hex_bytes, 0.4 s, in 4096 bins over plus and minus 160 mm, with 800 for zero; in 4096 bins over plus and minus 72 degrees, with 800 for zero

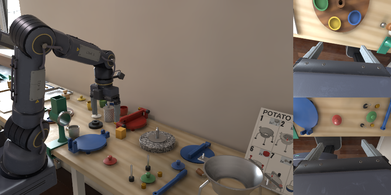R -158 434 1001, 0 100 0, 81 0 -59, 110. L -641 472 1461, 0 100 0, 81 0 -58, 108. Base. Camera 687, 0 34 94, 100 -1 0

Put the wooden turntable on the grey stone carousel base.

800808807800800800000BF17D1A9A7F880279C6F8800800800
